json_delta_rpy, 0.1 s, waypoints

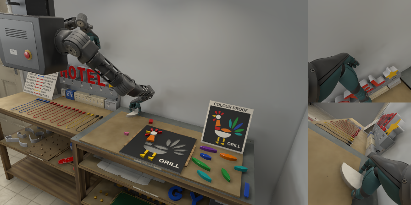R 536 -313 35, 1 0 -100, 14 99 0, 39, tips 15 10 124, 15 84 126, 7 44 74, -10 40 66. L 540 61 481, 0 0 -100, -100 0 0, 96, tips 15 12 123, 21 -106 124, 4 -106 125, -13 -107 122. Base. Camera -759 -1003 737, 85 35 -38, 41 -91 7

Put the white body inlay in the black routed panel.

{"right": {"position": {"x": 0.9, "y": -0.4, "z": -1.4}, "rotation": {"roll": 0.0, "pitch": 0.1, "yaw": 0.3}, "grip": 0.31, "thumb": {"thumb_x": -0.1, "thumb_y": 5.9, "thumb_z": 0.0}, "index": {"index_x": 0.0, "index_y": -8.0, "index_z": 0.0}, "middle": {"middle_x": 0.0, "middle_y": 0.1, "middle_z": -0.4}, "ring": {"ring_x": 0.0, "ring_y": 0.0, "ring_z": 0.1}}, "left": {"position": {"x": 0.2, "y": -0.2, "z": 0.1}}, "base": {"forward": 0.0, "left": 0.5, "turn_left": 0.0}}
